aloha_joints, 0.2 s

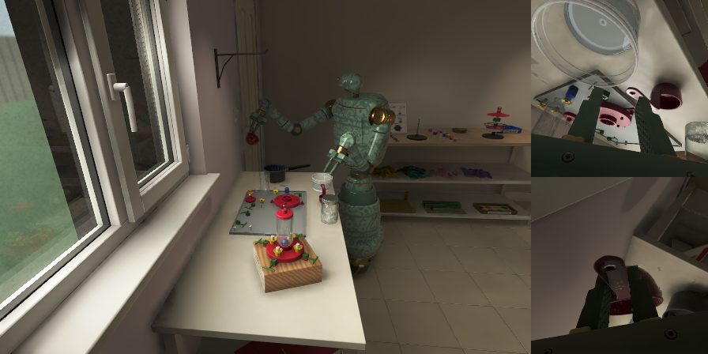R joints 68 8 18 79 133 137 25, 668 -368 1056, 56 11 -82, -83 10 -55, 20. L joints 23 -1 8 131 60 -142 57, 487 269 921, 57 -4 -82, -10 99 -11, 36. Torso joints 294. Base. Camera 1478 1540 1525, -40 -84 -37, -90 44 -4
[0.400, -0.021, 0.146, 2.280, 1.049, -2.487, 1.004, 0.32, 1.193, 0.133, 0.322, 1.377, 2.324, 2.389, 0.444, 0.18, 0.294, 0.000, 0.000, 0.000]

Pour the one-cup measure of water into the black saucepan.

[0.398, -0.016, 0.154, 2.278, 1.055, -2.481, 0.998, 0.32, 1.193, 0.130, 0.315, 1.383, 2.320, 2.394, 0.446, 0.00, 0.294, 0.000, 0.007, 0.005]
